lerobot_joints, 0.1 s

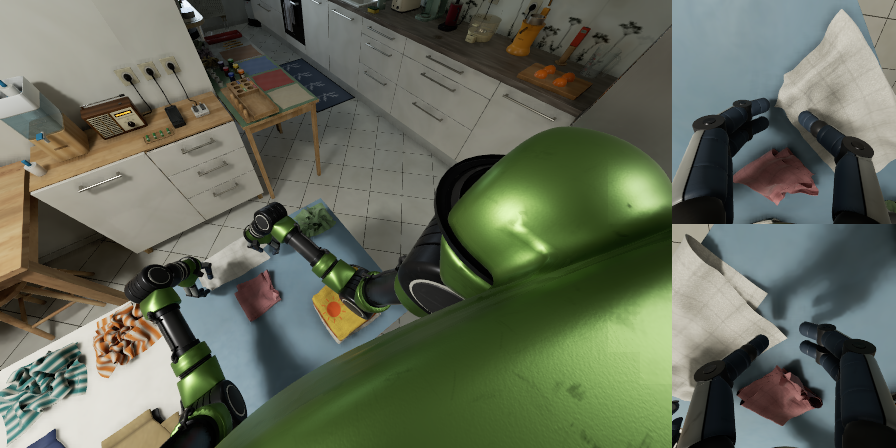R joints -17 10 96 24 -74 141, 543 -38 869, 0 -1 -100, -57 -82 1, 34, tips 0 -26 146, 12 25 147, -12 25 147. L joints 3 6 101 29 -79 135, 546 194 871, 0 0 -100, 72 -69 0, 32, tips 0 25 146, 12 -24 147, -12 -24 147. Torso joints 658. Base. Camera 90 -39 1649, 43 -31 -85, -58 -82 0
{"right_j1.pos": -16.6, "right_j2.pos": 9.6, "right_j3.pos": 96.3, "right_j4.pos": 24.4, "right_j5.pos": -74.5, "right_j6.pos": 141.1, "right_grip.pos": 27, "right_thumb_x.pos": 0.0, "right_thumb_y.pos": -25.8, "right_thumb_z.pos": 145.9, "right_index_x.pos": 11.5, "right_index_y.pos": 25.0, "right_index_z.pos": 147.0, "right_middle_x.pos": -11.5, "right_middle_y.pos": 24.9, "right_middle_z.pos": 147.0, "left_j1.pos": 3.0, "left_j2.pos": 5.8, "left_j3.pos": 101.5, "left_j4.pos": 28.6, "left_j5.pos": -78.8, "left_j6.pos": 134.9, "left_grip.pos": 25, "left_thumb_x.pos": 0.0, "left_thumb_y.pos": 24.9, "left_thumb_z.pos": 145.6, "left_index_x.pos": 11.5, "left_index_y.pos": -23.8, "left_index_z.pos": 146.6, "left_middle_x.pos": -11.5, "left_middle_y.pos": -24.1, "left_middle_z.pos": 146.6, "t1.pos": 657.8, "forward.pos": 0.0, "left.pos": 0.0, "turn_left.pos": 0.0}

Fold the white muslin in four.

{"right_j1.pos": -17.3, "right_j2.pos": 11.2, "right_j3.pos": 91.5, "right_j4.pos": 28.2, "right_j5.pos": -73.9, "right_j6.pos": 133.9, "right_grip.pos": 27, "right_thumb_x.pos": 0.0, "right_thumb_y.pos": -25.9, "right_thumb_z.pos": 145.9, "right_index_x.pos": 11.5, "right_index_y.pos": 25.5, "right_index_z.pos": 147.0, "right_middle_x.pos": -11.5, "right_middle_y.pos": 25.3, "right_middle_z.pos": 147.0, "left_j1.pos": 1.8, "left_j2.pos": 3.6, "left_j3.pos": 101.4, "left_j4.pos": 23.8, "left_j5.pos": -72.0, "left_j6.pos": 143.4, "left_grip.pos": 25, "left_thumb_x.pos": 0.0, "left_thumb_y.pos": 25.0, "left_thumb_z.pos": 145.6, "left_index_x.pos": 11.5, "left_index_y.pos": -23.9, "left_index_z.pos": 146.5, "left_middle_x.pos": -11.5, "left_middle_y.pos": -24.2, "left_middle_z.pos": 146.5, "t1.pos": 657.8, "forward.pos": 0.0, "left.pos": 0.0, "turn_left.pos": 0.0}
